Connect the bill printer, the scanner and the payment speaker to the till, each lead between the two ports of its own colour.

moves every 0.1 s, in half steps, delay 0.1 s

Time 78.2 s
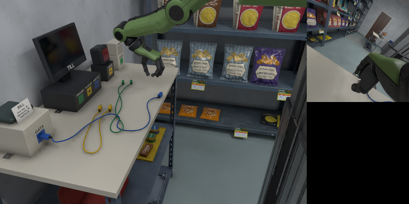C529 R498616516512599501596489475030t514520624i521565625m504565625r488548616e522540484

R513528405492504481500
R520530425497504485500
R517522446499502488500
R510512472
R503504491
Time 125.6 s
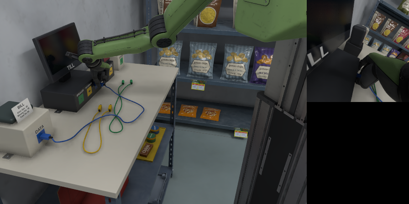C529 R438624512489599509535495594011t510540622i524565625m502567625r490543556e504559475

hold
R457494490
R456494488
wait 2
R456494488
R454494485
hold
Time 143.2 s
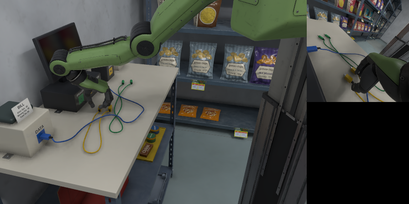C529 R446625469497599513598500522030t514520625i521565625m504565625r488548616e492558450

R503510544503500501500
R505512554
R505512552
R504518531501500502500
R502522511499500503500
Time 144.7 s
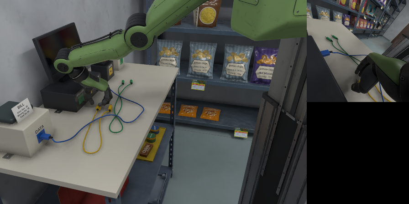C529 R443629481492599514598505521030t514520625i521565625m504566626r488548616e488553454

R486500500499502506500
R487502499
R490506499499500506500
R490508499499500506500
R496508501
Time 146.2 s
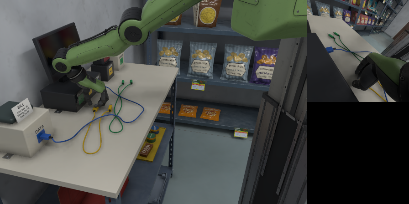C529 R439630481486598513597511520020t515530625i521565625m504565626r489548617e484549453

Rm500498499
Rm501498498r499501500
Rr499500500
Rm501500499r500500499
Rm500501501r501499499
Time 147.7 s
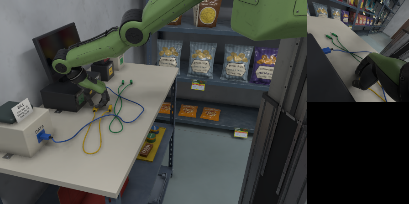C529 R440630479488598515598509517020t515530625i521565625m504565625r488549616e484550453

R502502482499504498500r501500501
R501504483r501499501
R501506483497500499500r501499501
R502506484497498499500r500499501
R498504487497498499500r499500500
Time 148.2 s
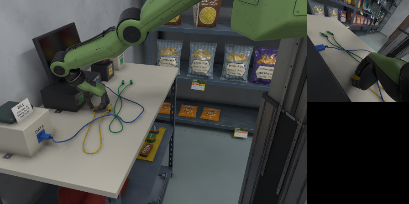C529 R441631475490599514599508515020t515530625i521565626m504565625r490548617e483548450

R501502490497498499500
R498500494
hold
hold
Rt499504500i502498500m502499500r501494492
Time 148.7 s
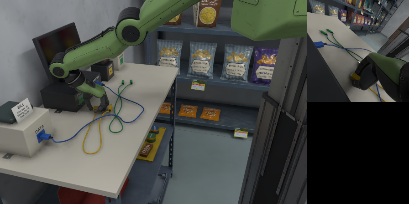C529 R441632473490599512598508516020t516530625i521565626m504565625r488547617e482548449

Rt499507500i503495500m502496500r502487464
Rt500507500i502495500r501495451
Rt500501499i501500499m500495500
Rt501512496i499494498m500497498
Rt503524491i498489496m500492496r500500496
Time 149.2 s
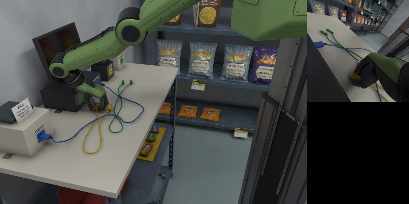C529 R441632473490599512598508516015t515532625i524563626m506562626r490540567e482548449

Rt504533486i497483495m499487494r500500497
Rt504532486i497483494m499486494r500500497
Rr500500497
Rt505531486r500500497
Rm499486493r500500497
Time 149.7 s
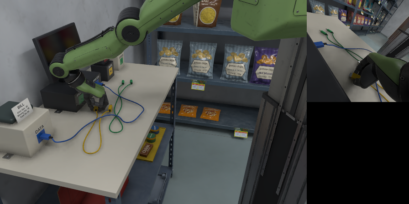C529 R441632473490599512598508516012t514535624i523562626m506562625r490540562e482548449

hold
R500494500502500499500r500501497
R502486499501498497500
R500480500501496497500
R498476501502496499500r500501498
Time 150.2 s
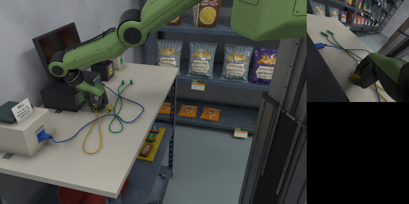C529 R441630473491599512598506517012t514535624i523562626m505562625r490541558e483549449

R500474500503498501500
R503474501503498501500
R504480507505494504500r500502499
R504486514507492510500
R507488522509488518500
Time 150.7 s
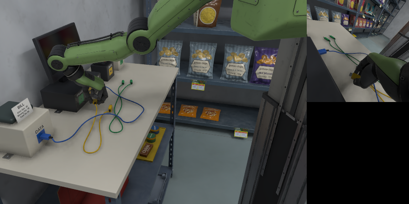C529 R441624474489598515597508521012t514535624i523562626m505562625r490543555e489556452

R512484526511486524500
R517480529514480529500
R520476534515474533500
R529476541514466529500
R540476546517460522500
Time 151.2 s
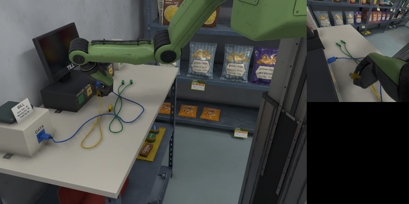C529 R444619482462590522587527541012t514535624i523562626m505562625r490544555e509568462

R552482549517454508500
R566488552519454492500
R571496553518458481500
R573504555519460471500
R569510550516466466500
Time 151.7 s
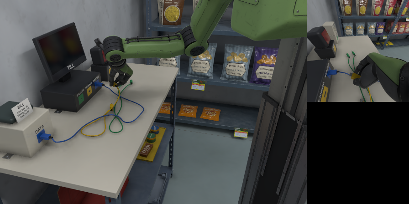C529 R460616496456588519564516575012t514535624i523562626m505562625r490544555e534568481

R566512545513470465500
R553512537510476472500
R539508527507482478500
R524506515504492485500
R509502506501498494500
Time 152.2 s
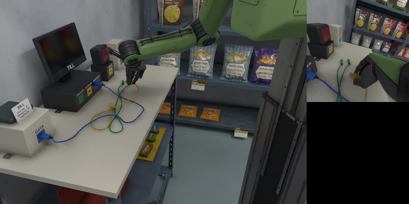C529 R474619506476595520546494589012t514535624i523562626m505562625r490544555e544562490

hold
hold
R500498500500500500500
B500500509
B500500524
R498500497 B500500539
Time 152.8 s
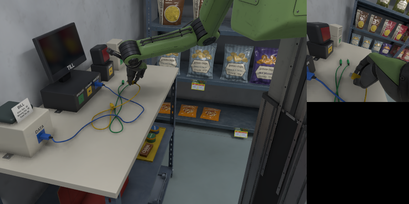C529 R474619506477595520545493589012t514535624i523562626m505562625r490544555e544562491

B500500541
B500500531
hold
R504500502
hold
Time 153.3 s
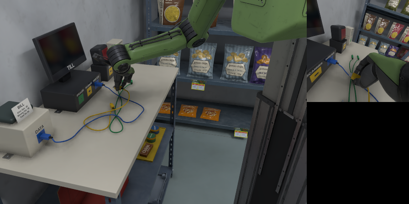C529 R462619493475595517535493593012t514535624i523562626m505562625r490544555e534562486

hold
hold
Rt504531486i498482493
hold
hold
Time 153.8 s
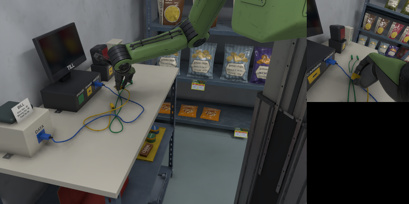C529 R463619494475595517535493593012t514535624i523562626m505562625r490544555e534562487

hold
hold
hold
R472506497497496502500
R442512495492492506500
R428512493490490507500
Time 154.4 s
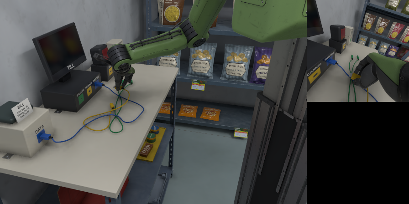C529 R461619494474595516534494594012t513535624i523562626m505562625r490544555e533562486

R429512494492490506500
R433512501492494503500
R440512511494496502500
R456508513
R471504510498500501500
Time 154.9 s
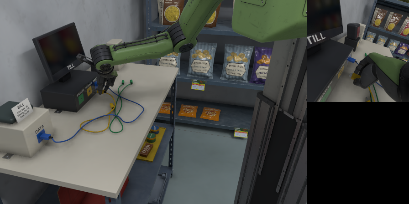C529 R443623493470595507528502596012t513535624i523562626m505562625r490544555e522565479

R486500504
hold
hold
hold
hold
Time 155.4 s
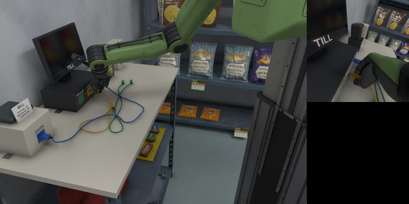C529 R439623494470595506528503596012t513535624i523562626m505562625r490544555e519564478

R500500500
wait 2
R497500499501502497500
R491500501499506491500
R488500501498506489500
R488500501498504494500
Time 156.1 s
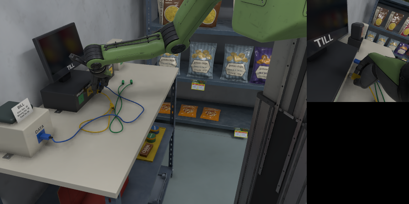C529 R438623495473596506531503595012t513535624i523562626m505562625r490544555e517564476

R494500502
R497498502
R494498502
R491498501
R488498501t507531486
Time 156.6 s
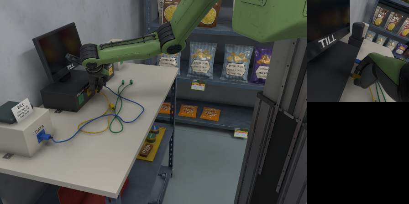C529 R436624495475597505532503595012t512535624i523562625m505562625r490544555e513564475

R488498501498500501500
R488498501
hold
hold
R488498501499498503500t510540478i497477490m500481490r500500501
R483496499t510542476i497476489m500479490
